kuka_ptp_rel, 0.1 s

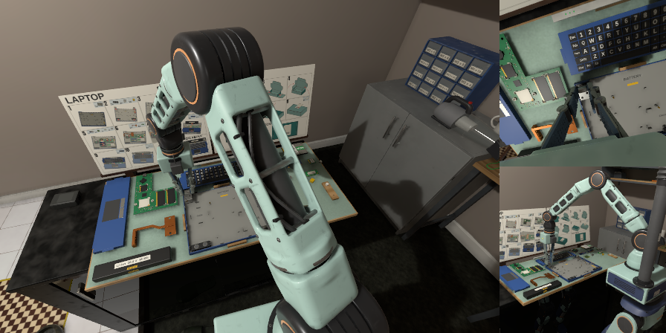R joints -19 42 7 92 -7 46 26, 524 223 67, 0 0 -100, 6 -100 0, 23. Torso joints 408. Base. Camera -2 117 685, 68 -16 -72, -23 -97 0

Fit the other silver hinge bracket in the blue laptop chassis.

PTP_REL {A1 0.03, A2 0.11, A3 -0.01, A4 0.04, A5 -0.01, A6 -0.16, A7 -0.03}
GRIP(13.1)
